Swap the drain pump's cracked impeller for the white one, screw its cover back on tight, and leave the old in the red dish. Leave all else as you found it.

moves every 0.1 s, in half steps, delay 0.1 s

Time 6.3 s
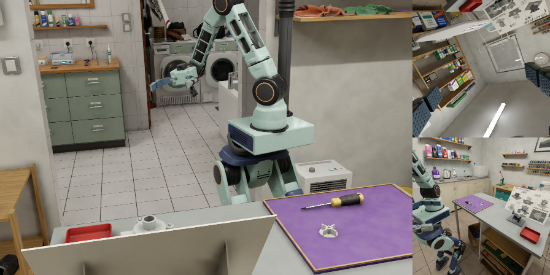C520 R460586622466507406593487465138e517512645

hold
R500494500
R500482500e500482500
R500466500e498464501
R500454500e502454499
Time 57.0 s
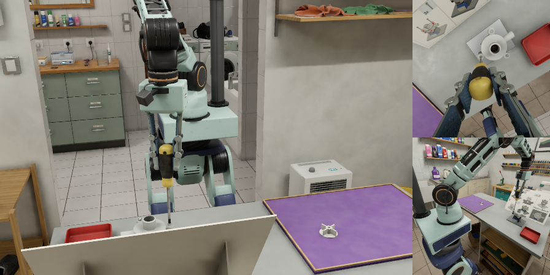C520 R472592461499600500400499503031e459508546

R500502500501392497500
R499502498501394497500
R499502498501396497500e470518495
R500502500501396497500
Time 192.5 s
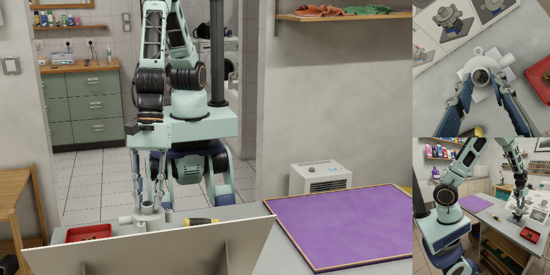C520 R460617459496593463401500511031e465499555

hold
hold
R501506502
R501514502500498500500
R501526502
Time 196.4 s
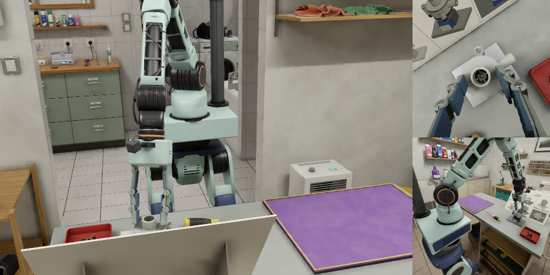C520 R460628460496593463401500510054e465503550

R501474506501502497500
R505460515504514487500
R509454527510526475504
R518462540514536466500
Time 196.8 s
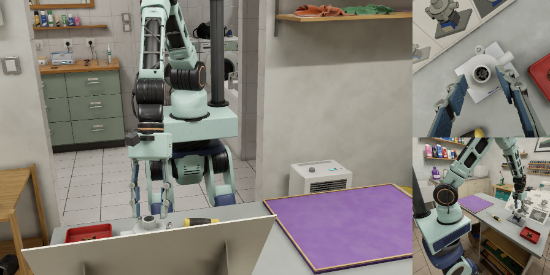C520 R461623461498594465401504515054e463501553

R525478553518542460505
R531496556520544460500
R532508558523544461500
R534518557528544463500
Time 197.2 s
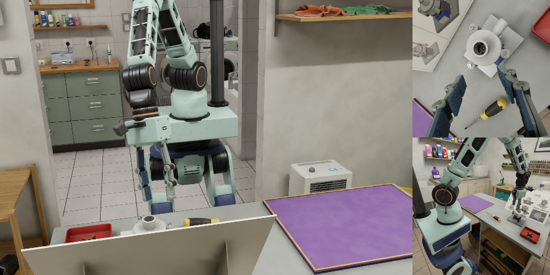C520 R466617472515595474415526545060e459497560

R531522556531544464500
R532528553533544468503
R531532552534542469500
R531536547537540472500
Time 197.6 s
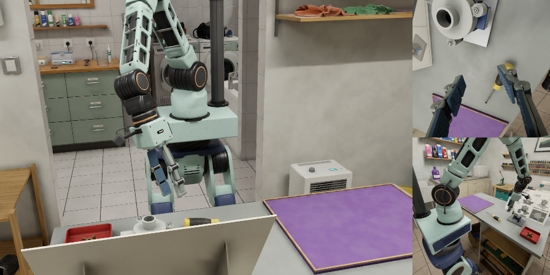C520 R473622484534593486444532576063e455499559

R529538544540540473500
R530542536542538476500
R524542530539534480500
R519536520530526485500
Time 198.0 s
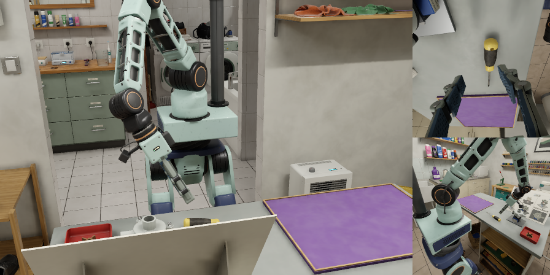C520 R480630493550587499476515596063e450505553

R510524511521516492500
R505510504510508497500
R503502501502502499500
hold
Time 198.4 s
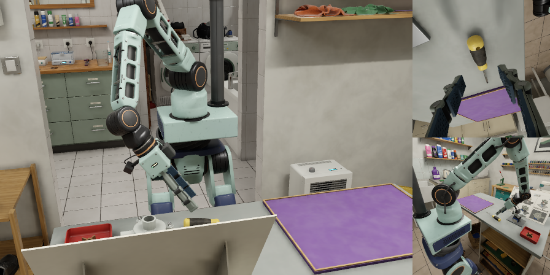C520 R482636496557582506490499600063e448511547

hold
R503510501
R505522502
R513542504500502500500
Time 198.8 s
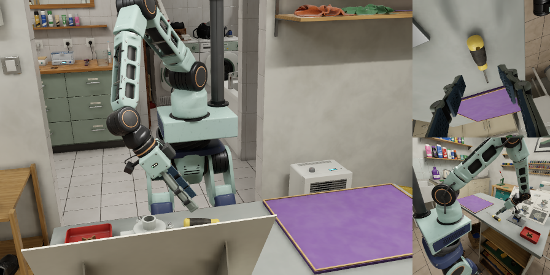C520 R483637496557582506490500600063e448511547

R519558506500504500500e483532480
R520560503
R517556503500502500492
R513540503
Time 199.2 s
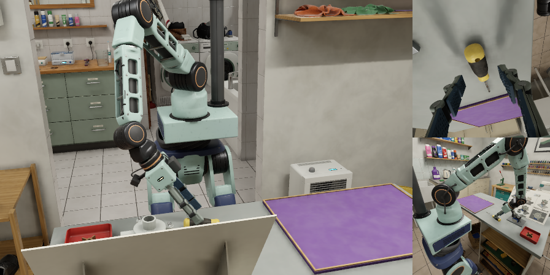C520 R486648497557582505492499600063e445518542

R507526501
R504512500
hold
hold
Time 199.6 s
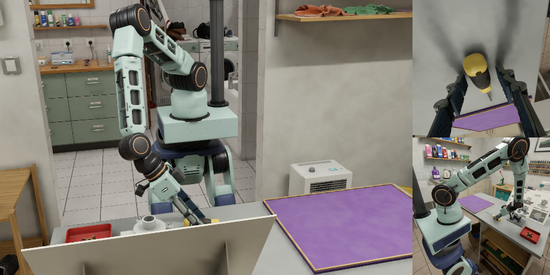C520 R488654497557582505492499600055e444522539

R498498501498500501460
R498500501498500501460
R500500500500500500460
hold
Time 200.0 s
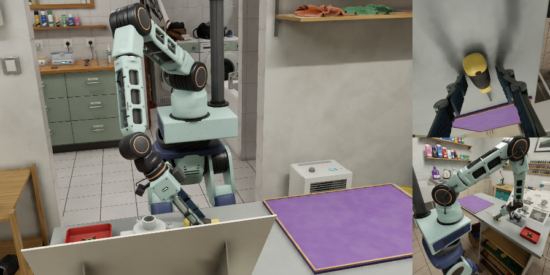C520 R488654497557582504492500600055e444522540

hold
R500500500500500500460
R500500500500500500463
hold
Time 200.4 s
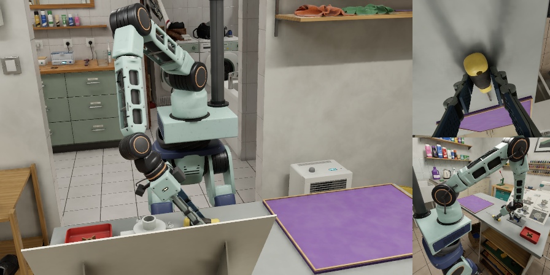C520 R488654497557582505492500600033e444522540

hold
hold
R500488500
R499472498495496498500
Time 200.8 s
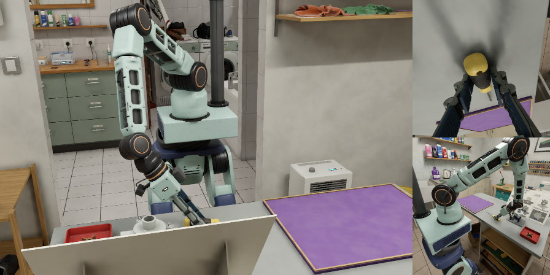C520 R488654497557582505492500600032e444522540

R502450499479478495500
R502436499464460491500
R501434497450446490500
R502440499442438487500
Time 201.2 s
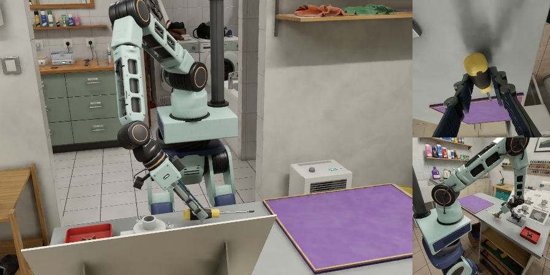C520 R488644497559581501477515596032e443516546

R503444496439438486500
R504444495437438487500
R506444495436442488500
R506446495434444489500e438512550
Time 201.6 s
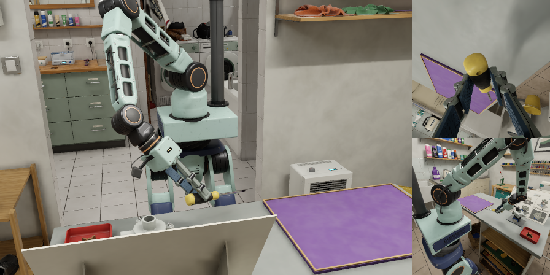C520 R489632496566575495441555559032e433513557

R508446494432446490500e437520548
R509446491430446491500e442526545
R513448491429448493500e443532542
R517448489429450493500
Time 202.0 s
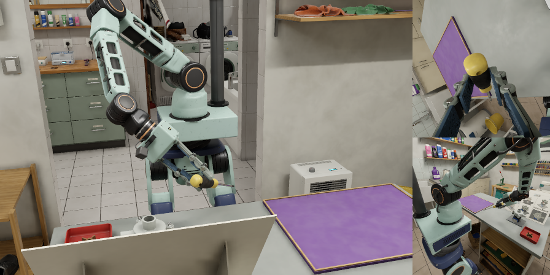C520 R491620495574566487433574496032e420516567

R520450486428454494500
R524458481426456495500
R529480478425458498500
R530504476423460499500
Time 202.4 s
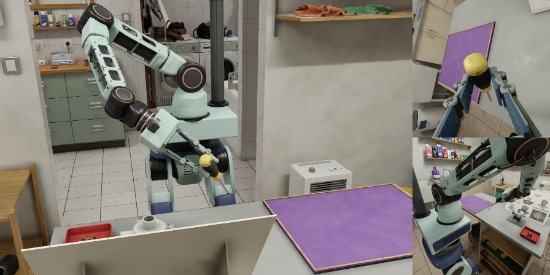C520 R495609492581556482447556436032e409525574

R524532481426464500500
R514548488435470500500
R509546495455480500500
R504532498476490501500
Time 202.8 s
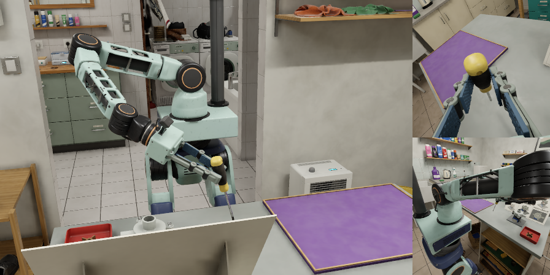C520 R500615488587545477470511405032e399549573

R503518501
R500506500498500501500
hold
hold
